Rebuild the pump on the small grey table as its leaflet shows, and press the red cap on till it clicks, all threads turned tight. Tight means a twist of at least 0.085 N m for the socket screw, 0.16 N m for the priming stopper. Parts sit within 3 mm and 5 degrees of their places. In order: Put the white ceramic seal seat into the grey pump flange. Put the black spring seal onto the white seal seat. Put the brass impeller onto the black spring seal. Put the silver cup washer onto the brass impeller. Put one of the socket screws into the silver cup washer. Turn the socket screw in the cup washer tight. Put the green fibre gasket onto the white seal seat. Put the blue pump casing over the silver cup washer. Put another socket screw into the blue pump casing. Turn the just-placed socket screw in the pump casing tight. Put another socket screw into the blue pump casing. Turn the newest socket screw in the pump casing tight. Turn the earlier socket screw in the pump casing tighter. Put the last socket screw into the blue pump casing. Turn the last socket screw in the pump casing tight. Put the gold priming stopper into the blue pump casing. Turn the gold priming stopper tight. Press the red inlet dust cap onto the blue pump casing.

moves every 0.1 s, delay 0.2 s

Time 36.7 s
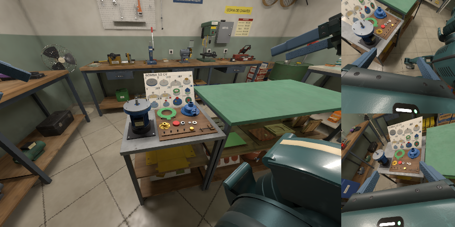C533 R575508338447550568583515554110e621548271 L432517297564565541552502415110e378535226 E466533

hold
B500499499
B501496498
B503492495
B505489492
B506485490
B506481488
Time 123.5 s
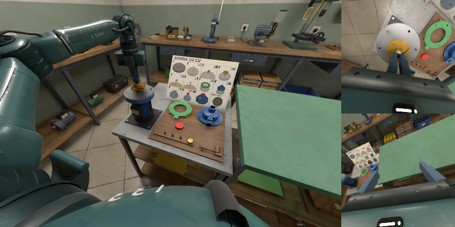C542 R635504231525550583592515463110e607544155 L459565377501600500600499493008e412521319 E520542

L500500501500526499500
L500500501500526499500
L500500501501526500500
L500500501501526500500
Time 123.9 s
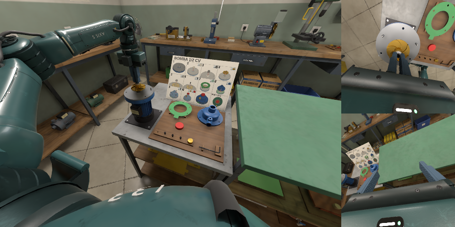C542 R635504231525550583592515463110e607544155 L459565377501600499590499456008e412522319 E520542

L500500501501524500500e499498499
L499500500500515499500
L499500500
hold
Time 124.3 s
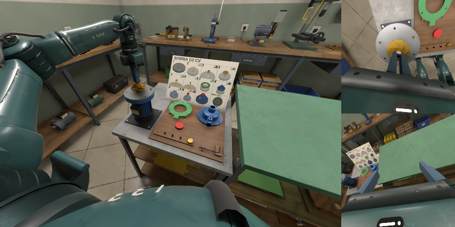C542 R635504231525550583592515463110e606544155 L459565377501600500570499429009e412522319 E520542

hold
L499500500500507501500
L499500500500514501500
L499500500500516500500
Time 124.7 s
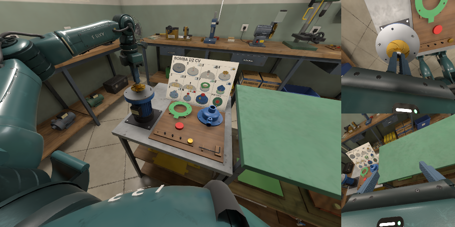C542 R634504231525550583592515463110e606544155 L459565377502600499567499425008e412522319 E520542

L499500500500516500500
L499500501501510500500
hold
L500500501500500500500
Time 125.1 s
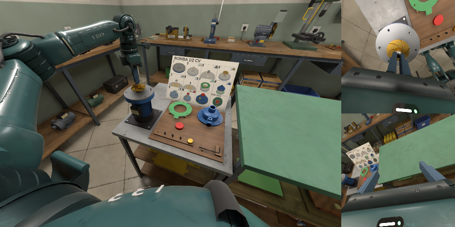C542 R635504231525550583592515463110e606544155 L459565377501600499546499411008e412523319 E520542

hold
hold
L500500501500506500500
L500500501500514500500
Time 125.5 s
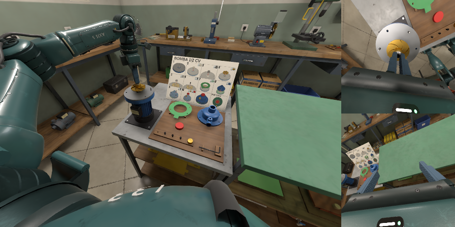C542 R635504231525550583592515463110e606544155 L459565377501600499545499411008e412523319 E520542

L499500501501517500500
L499500500501516499500
L499500500500509500500
hold
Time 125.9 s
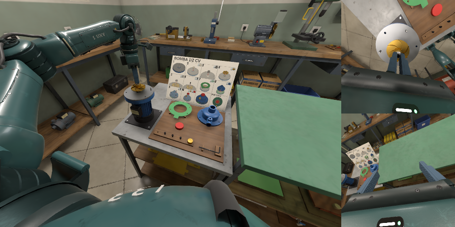C542 R635504231525550583592515463110e606544155 L459565377501600500526500403008e411523319 E520542

L500500501500500500500
hold
L500500501500501500500
L500500500500507500500
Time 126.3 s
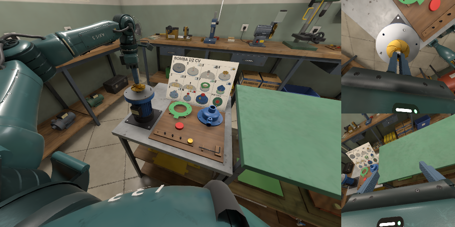C542 R635504231525550583592515463110e606544155 L459565377501600500520499402008e412523319 E520542

L499500500500513500500
L500500501500517500500
L500500501500516500500
L500500501501510500500
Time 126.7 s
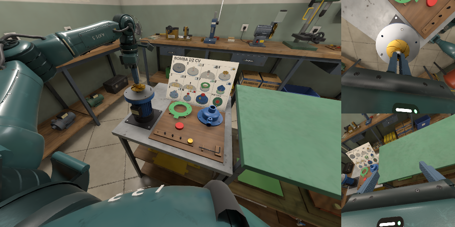C542 R635504231525550583592515463110e606544155 L459565377501600499504499400008e412524319 E520542

hold
hold
L500500500500508500500
L500500500500515500500
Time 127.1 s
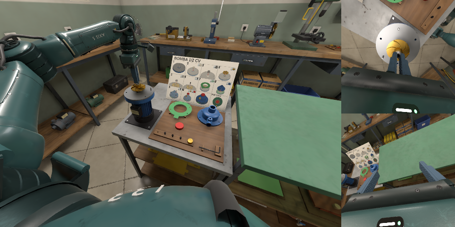C542 R635504231525550583592515463110e606544155 L459565377501600500495500400008e412524319 E520542

L500500500500517500500
L500500501500516500500
L500500501500510500500
hold
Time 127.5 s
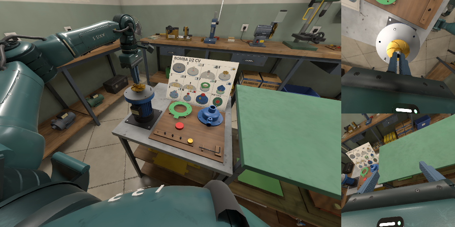C542 R635504231525550583592515463110e606544155 L459565377501600499475500403008e412524319 E520542

hold
L500500500501500500514
hold
hold
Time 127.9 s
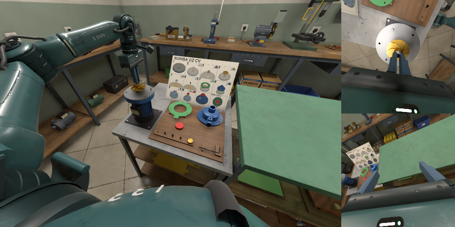C542 R635504231525550583592515463110e606544155 L459565377501600500469500405008e412524319 E520542

hold
hold
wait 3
L504495494499499499500e499494498
L510490486499497498500
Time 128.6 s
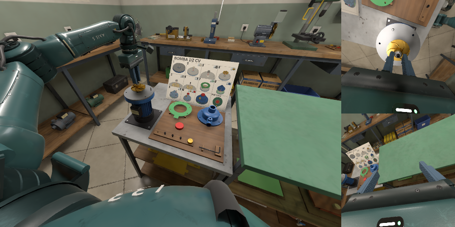C542 R635504231525550583592515463110e606544155 L459565377501600500469500405022e412524319 E520542

L522492477499490495500
L534500472498482491506
L542510471498474487500
L547518473499468483511
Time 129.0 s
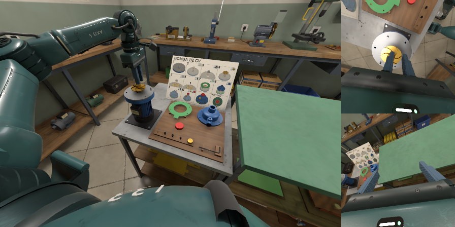C542 R635504231525550583592515463110e606544155 L468562368509600499484500401022e409523318 E520542

L547524479502466482500
L545530486504464482505
L541535494506464482500e495510498
L536537501508465483500e501511502
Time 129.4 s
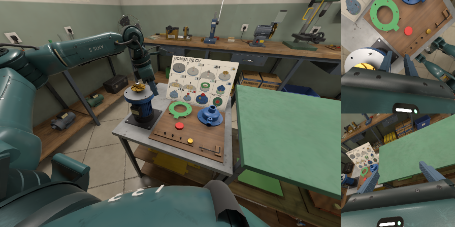C542 R635504231525550583592515463110e606544155 L488572358531594512534501406038e405529316 E520542

L531538508511466485500
L526541513512468487500
L522542516512471489500
L517542520512474492503
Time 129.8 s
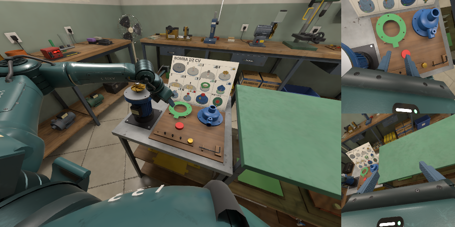C542 R635504231525550583592515463110e607544155 L502589361537582543576500435038e409535319 E520542

L512536519510480494500
L508527516507487497500
L504518511504493499500
L502511507
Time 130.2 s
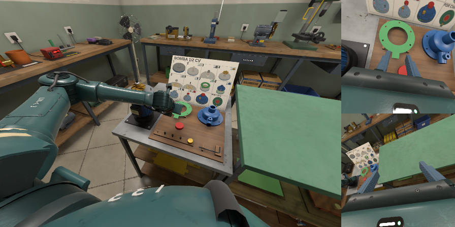C542 R634504231525550583592515463110e606544155 L508603368529573562591498460041e418544324 E520542

L501506503501499500500
hold
L500500500
hold
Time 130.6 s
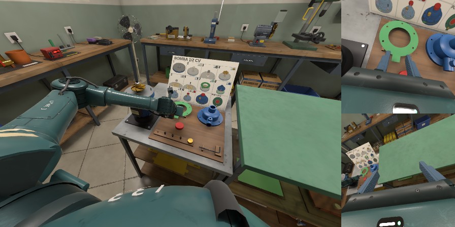C542 R634504231525550583592515463110e607544155 L509608370526571566593499464041e422548325 E520542

hold
L500505502
L501512504e504503501
L501519504e505506501
L501522504e505510500
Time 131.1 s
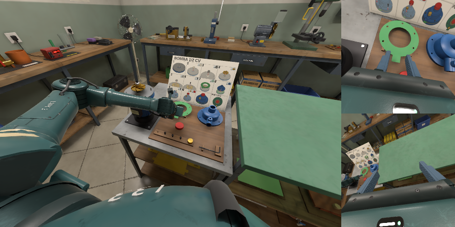C542 R635504231525550583592515463110e607544155 L509609371526571566593499464041e422549325 E520542

L501520502e505510500
L500514501
L499508500
L500502500500500500460
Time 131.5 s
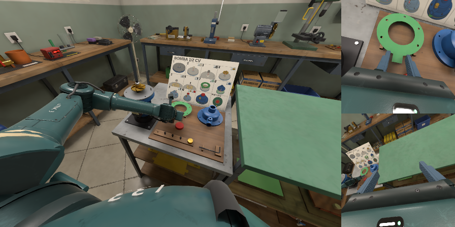C542 R634504231525550583592515463110e607544155 L509618372526571566593499464041e425553325 E520542

hold
L500500500
hold
hold
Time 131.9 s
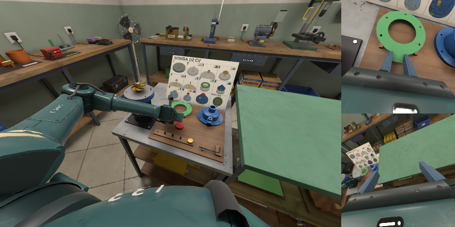C542 R635504231525550583592515463110e607544155 L509619372526571566593499464027e425553325 E520542

hold
L499491500
L499481499
L497468499
L494458498e486478498
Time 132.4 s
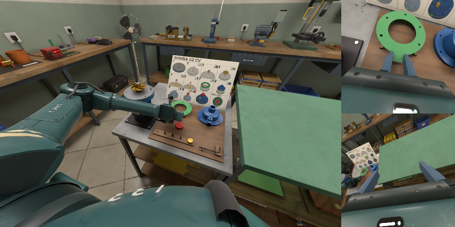C542 R635504231525550583592515463110e607544155 L509615372526571566593499464027e424551325 E520542

L489450495e482474496
L484447492e477472493
L479446491e473475488
L476448490e470476485
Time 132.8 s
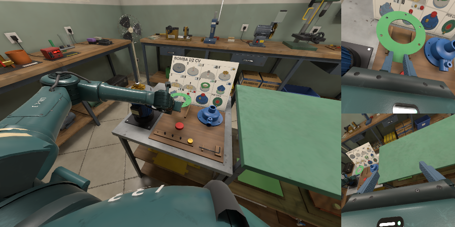C542 R634504231525550583592515463110e606544155 L504594370526571566593499464027e416541323 E520542

L472451487500500499500
L468454486
L463457485
L460460483
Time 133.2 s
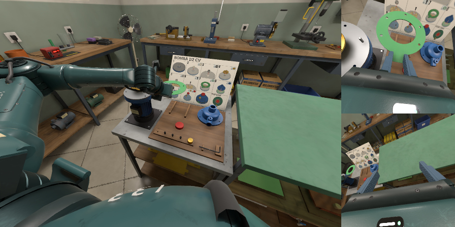C542 R634503231525550583592515463110e607544155 L492572365527570566593499464027e402532315 E520542

L458467482
L457474481
L461487483
L468501487
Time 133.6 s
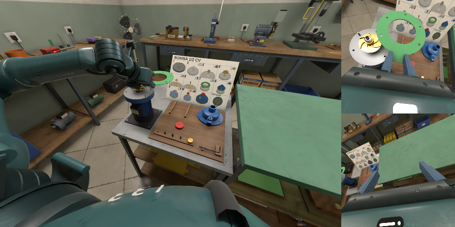C542 R635503231525550583592515463110e607544155 L473557357527570566593499464027e387531300 E520542

L481510493
L492513497
L498509499
hold
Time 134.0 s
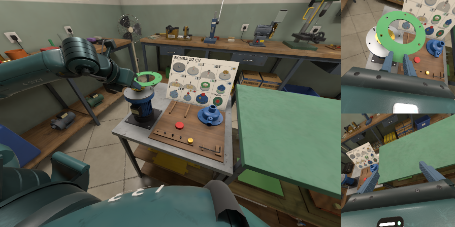C542 R634503231525550583592515463110e607544155 L464559353526570566593499464027e380535290 E520542

hold
hold
L491499505
L482499509
L477502511
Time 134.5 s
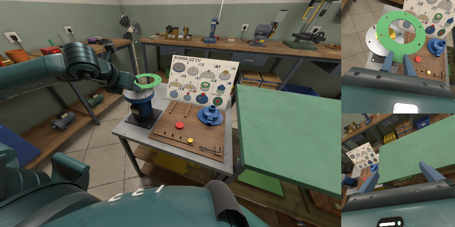C542 R634503231525550583592515463110e607544155 L464560353526570566593499464027e379536289 E520542

L477507511
L482517509500500501500
L489524506
L495522502
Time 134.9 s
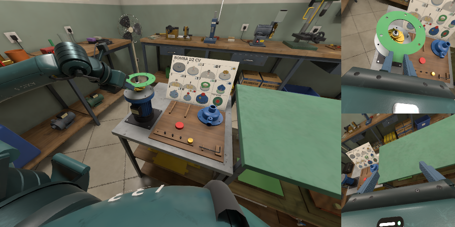C542 R635503231525550583592515463110e607544155 L454562358526571566593499464027e376538282 E520542

L498516500
L500509500
L500503500
hold
